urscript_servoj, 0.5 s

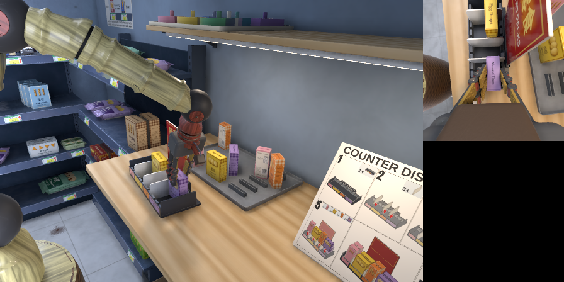R joints 22 -3 26 100 27 64 -114, 505 -71 103, 9 41 -91, 98 -21 0, 31. Torso joints 42. Base. Camera 21 -723 565, 63 67 -39, 73 -68 2
servoj([0.3893, -0.0555, 0.4545, 1.7459, 0.4731, 1.1201, -1.9879])
rq_move(196)
set_torso([0.042])
set_base([0.000, 0.000, 0.0000])

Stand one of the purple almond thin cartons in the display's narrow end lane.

servoj([0.3882, -0.0584, 0.4620, 1.7531, 0.4754, 1.1024, -1.9954])
rq_move(167)
set_base([0.000, 0.000, 0.0001])
